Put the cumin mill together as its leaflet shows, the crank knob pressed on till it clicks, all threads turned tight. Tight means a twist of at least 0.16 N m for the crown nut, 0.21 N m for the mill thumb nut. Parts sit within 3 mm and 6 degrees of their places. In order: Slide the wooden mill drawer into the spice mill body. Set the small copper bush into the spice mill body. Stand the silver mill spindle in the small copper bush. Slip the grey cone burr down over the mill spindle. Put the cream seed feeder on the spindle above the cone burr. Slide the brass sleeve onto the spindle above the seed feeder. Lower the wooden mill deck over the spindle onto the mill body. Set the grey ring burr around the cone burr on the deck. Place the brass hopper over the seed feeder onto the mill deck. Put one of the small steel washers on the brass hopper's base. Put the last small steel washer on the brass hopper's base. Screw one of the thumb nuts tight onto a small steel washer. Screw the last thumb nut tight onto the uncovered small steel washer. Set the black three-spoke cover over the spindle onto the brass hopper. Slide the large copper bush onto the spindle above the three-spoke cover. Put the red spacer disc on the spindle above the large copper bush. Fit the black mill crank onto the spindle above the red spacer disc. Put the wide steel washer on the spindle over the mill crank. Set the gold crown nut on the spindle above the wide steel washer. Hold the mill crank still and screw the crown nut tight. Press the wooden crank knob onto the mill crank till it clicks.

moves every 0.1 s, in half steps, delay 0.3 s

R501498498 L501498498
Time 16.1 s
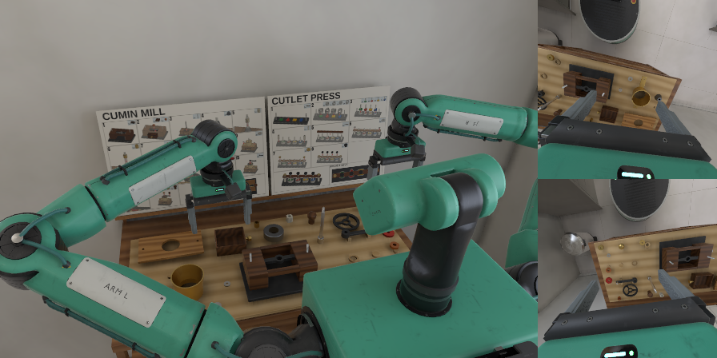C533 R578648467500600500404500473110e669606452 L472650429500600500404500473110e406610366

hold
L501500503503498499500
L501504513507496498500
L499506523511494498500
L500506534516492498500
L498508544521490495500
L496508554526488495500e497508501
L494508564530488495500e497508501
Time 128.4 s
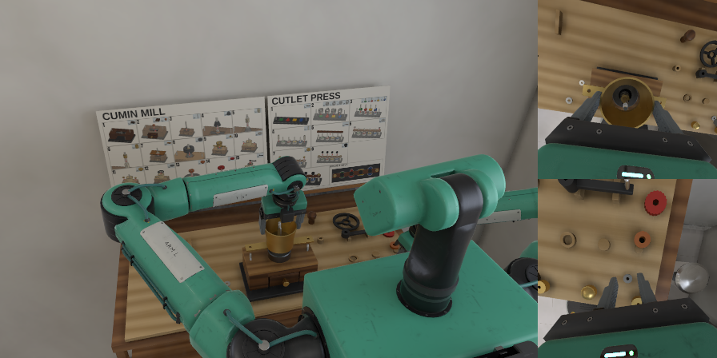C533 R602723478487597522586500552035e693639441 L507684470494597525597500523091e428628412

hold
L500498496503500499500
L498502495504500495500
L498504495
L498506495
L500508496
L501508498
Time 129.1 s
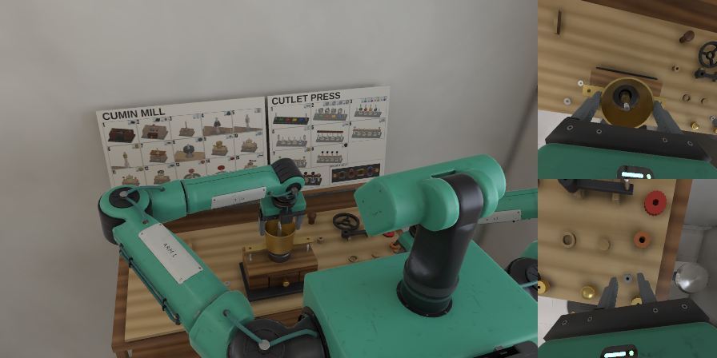C533 R602723478487597522586500552035e693639441 L506685470496596527597498523091e427629412

L499508497
L499508497
L500508496
L500508496
L499508497
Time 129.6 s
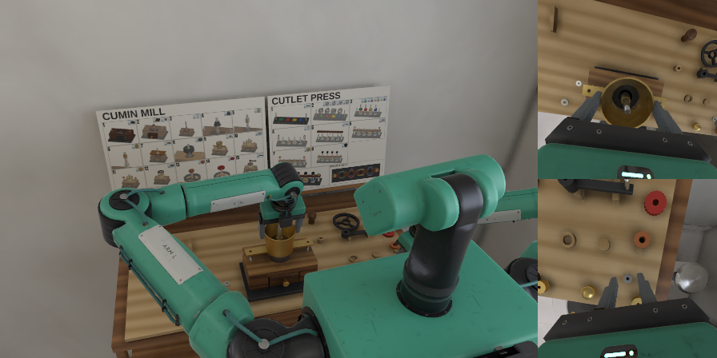C533 R602723478487597522586500552035e693639441 L506689470496596527597498523091e427631412

L499506497
L499506497
L500508496
L500508496
L499508497
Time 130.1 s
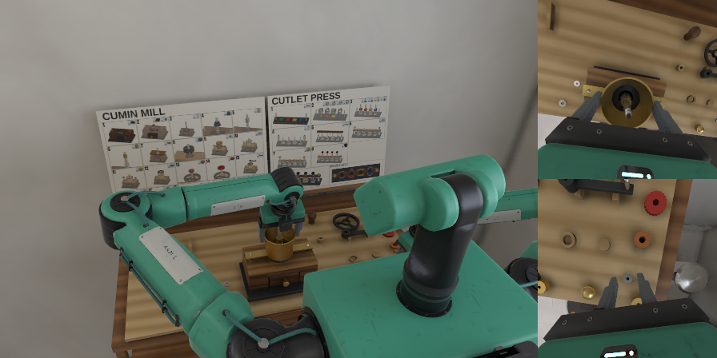C533 R602723478487597522586500552035e693639441 L506692470496596527597498523091e427632412

L499504497
hold
hold
L499498497502500501512
hold
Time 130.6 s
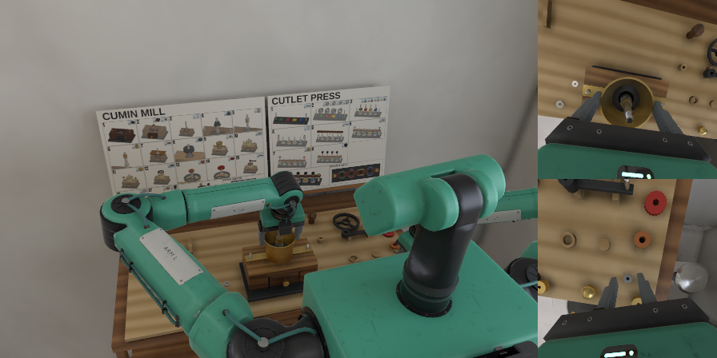C533 R602723478487597522586500552035e693639441 L506694470496596527597498523091e427634412

L499498497500500500500
hold
L499500497
hold
L500494496
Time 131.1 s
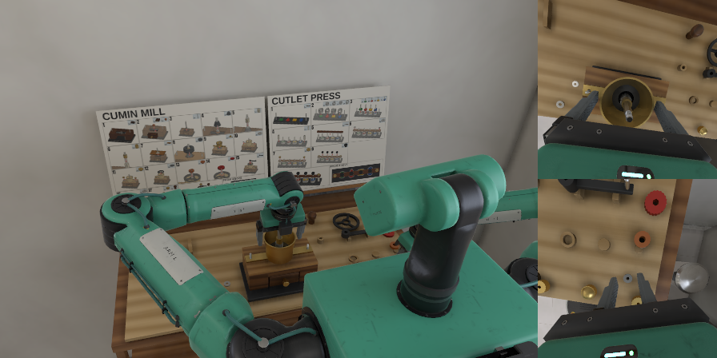C533 R602723478487597522586500552035e693639441 L506694470496596527597498523103e427634412

L499476491
L500454489500502500500
L501428492500512500500e496460488
L493414495500524500500
L469418492500536500500
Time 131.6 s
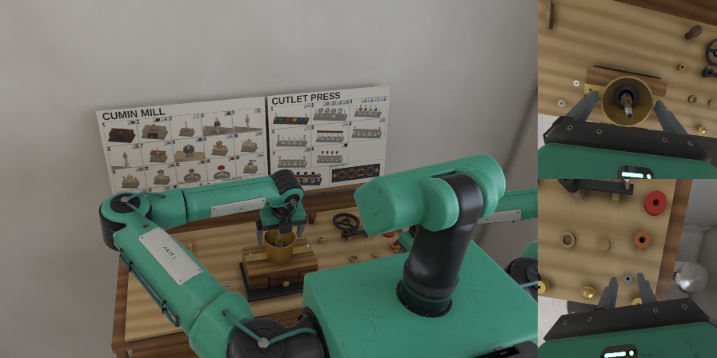C533 R602723478487597522586500552035e693639441 L507691469496596527597498523103e427633412

L439440485498542499460
L414476479498542499460
L402508477500538500460
L402528477500536500460
L404538476499536502473
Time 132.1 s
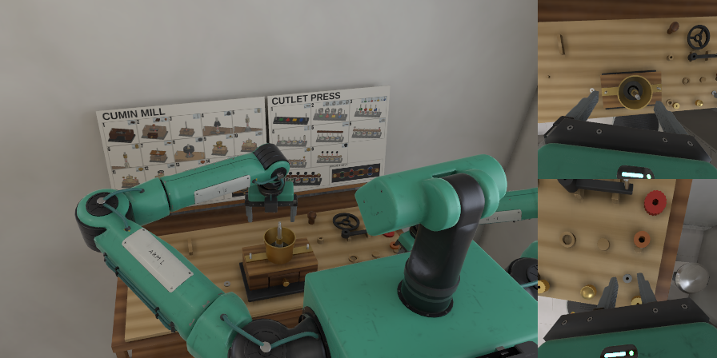C533 R602723478487597522586500552035e693639441 L496673466504596527600498491080e417627399

L414554477499536502500e458538426
L430570481499538502500e469538441
L451588487500538500500e482542463
L473600492500536500500
L490604494500534500500
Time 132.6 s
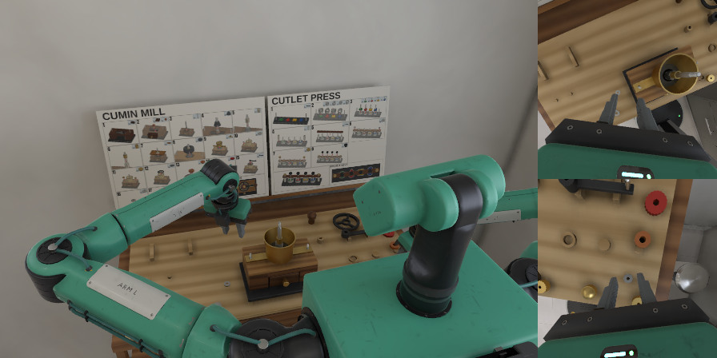C533 R602723478487597522586500552035e693639441 L472685461512596524591499459035e404637379

L498604495500532500500
L501594496502528501500
L504582495502524501500
L501560496500516500500e505520510
L501536498500510500500e505510510
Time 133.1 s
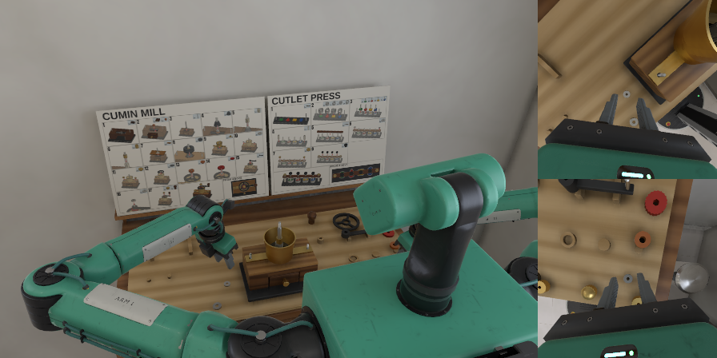C533 R602723478487597522586500552035e693638441 L468713460518596519574500433035e403649376

L501514498e503502508
Le502500505
L501498498
hold
hold
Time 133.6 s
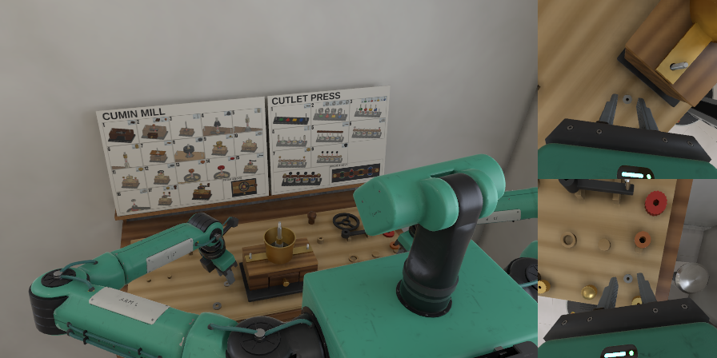C533 R602723478487597522586500552035e693638441 L469722460519596518568500427035e403652377

hold
L501498498
L503498499
hold
L501498498
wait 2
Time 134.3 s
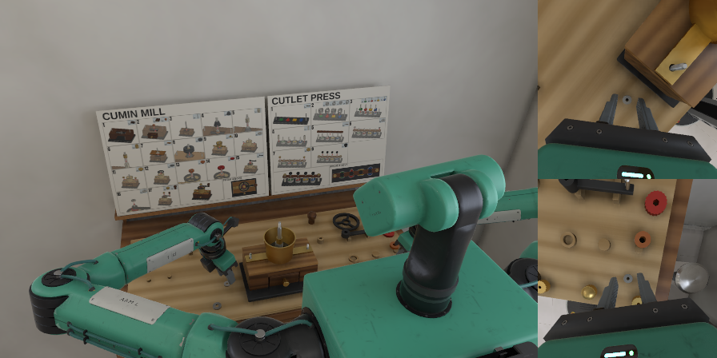C533 R602723478487597522586500552035e693639441 L469722460519596518568500427035e404652378

L499506497
L500518496499500502500
L500524496
L500522496
L499518497
L501512498
L501506498
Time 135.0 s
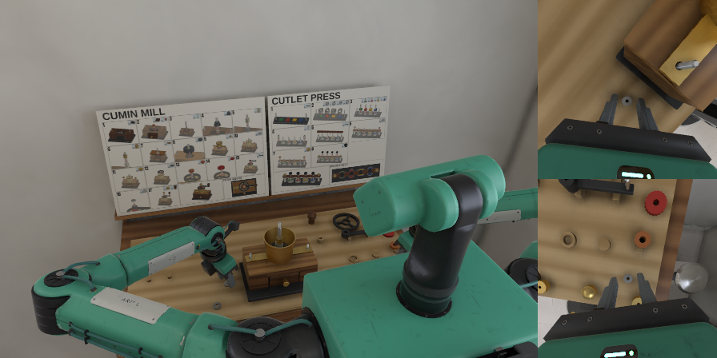C533 R602723478487597522586500552035e693639441 L469726460519597517568500427035e404654378

L501506498
hold
L501506498500500500465
hold
L501506498499500497500
hold
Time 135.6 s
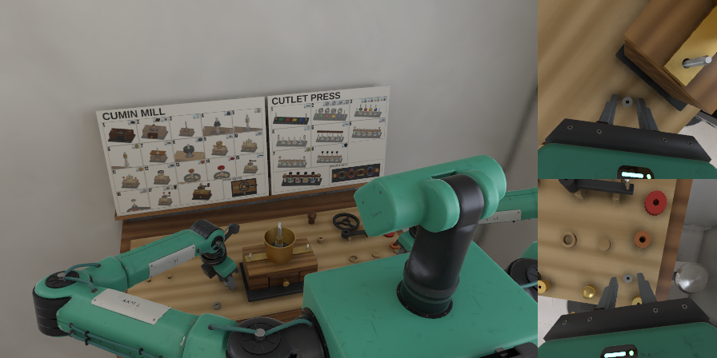C533 R602723478487597522586500552035e693639441 L469727460518597518569501427035e404654378

hold
hold
L499488497
L499466497
L502436501
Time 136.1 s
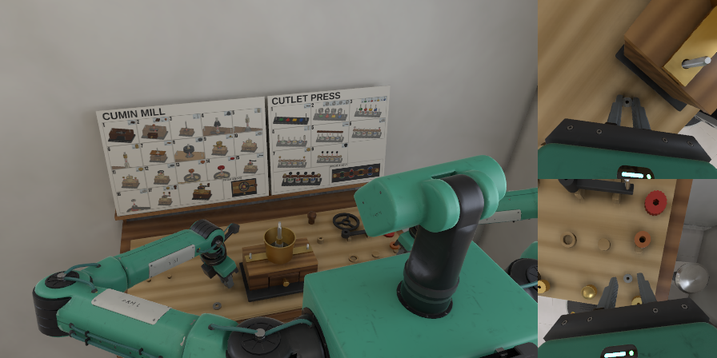C533 R602723478487597522586500552035e693639441 L469727460519597518568500427018e404654378

L507414498
L527406502
Re497502503 L547408505e513460533
L561422509
L563440509
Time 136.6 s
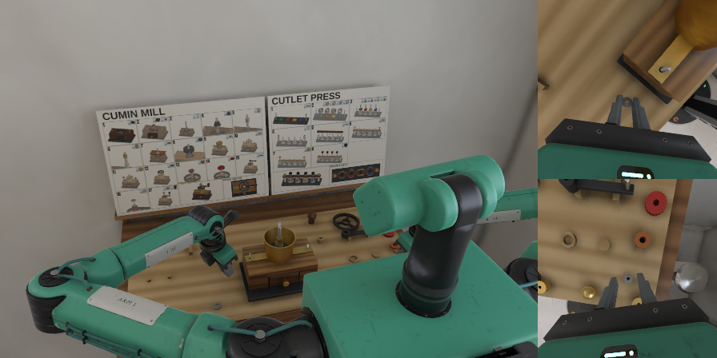C533 R602723478487597522586500552035e693639441 L471711460519597518569500427018e403649378

L547468505
L527488502
L511498500
hold
hold
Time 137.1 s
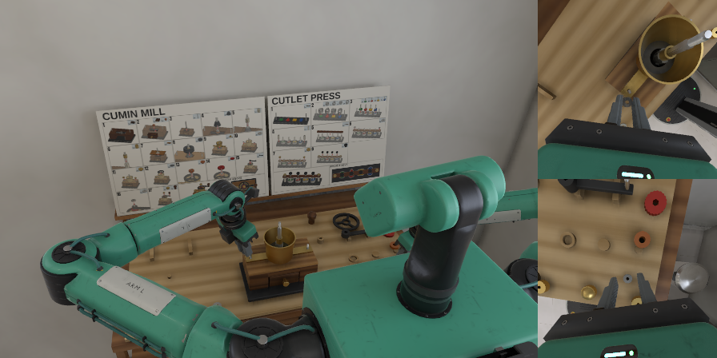C533 R602723478487597522586500552035e693639441 L484698462519597517568500427018e408643387

hold
L503500499
L506502502
L507502505
L506502507
L508500507
